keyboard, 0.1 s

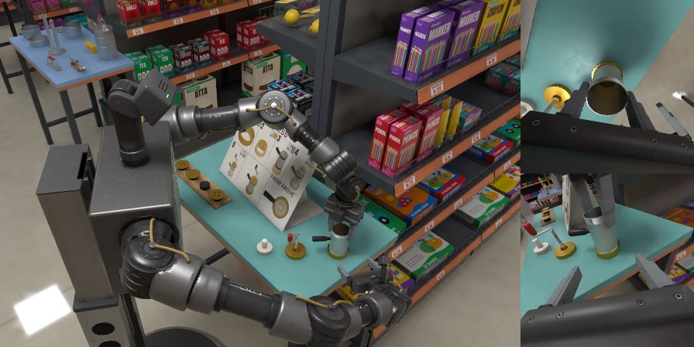R 289 1049 893, -27 34 90, 96 0 29, 88. L 256 1015 1002, 0 100 0, 80 0 -60, 58. Base. Camera 1929, 0 62 79, 100 0 0

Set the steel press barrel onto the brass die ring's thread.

L> r1 e3 x11
